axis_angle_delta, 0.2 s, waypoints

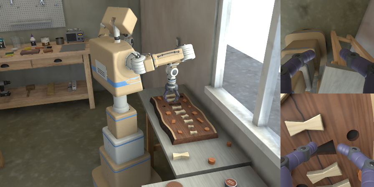R 317 -205 85, 0 0 -100, -76 64 0, 32, tips 0 -25 146, 0 24 146. L 302 401 167, 0 0 -100, 100 -4 0, 40, tips 0 29 146, 0 -28 146. Base. Camera -691 -1562 996, 43 78 -45, 87 -50 -4

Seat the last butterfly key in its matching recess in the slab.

right position: -2.7 -4.8 0.0; rotation: -0.04 0.01 -1.00 7.5; gripper: 3.2; thumb: 0.0 0.1 0.0; index: 0.0 -0.1 0.0
left position: 0.0 0.0 0.0; rotation: 0.96 0.27 0.08 0.1; gripper: 4.0; thumb: 0.0 0.0 0.0; index: 0.0 0.1 0.0
base: 0.0 0.0 0.0
